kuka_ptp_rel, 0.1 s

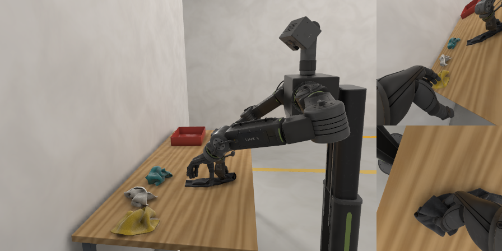R joints 51 34 -87 80 -124 81 166, 419 -230 37, -31 -73 -61, 23 57 -79, 2, tips 14 35 103, 18 50 105, 3 50 105, -11 45 103, -23 47 92. L joints 62 89 -77 112 96 -36 -18, 459 355 272, 7 -5 -100, -82 57 -8, 66, tips 12 0 104, 18 -78 105, 4 -79 105, -11 -79 102, -23 -80 90. Torso joints 862. Base. Camera 302 1256 676, 21 -95 -22, -98 -20 -6

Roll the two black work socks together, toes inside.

R: PTP_REL {A1 0.52, A2 0.52, A3 -0.74, A4 1.12, A5 -0.01, A6 -0.45, A7 0.94}
R: GRIP(0.0)
R: SET_thumb({thumb_x 0.3, thumb_y -0.7, thumb_z 1.0})
L: GRIP(66.0)
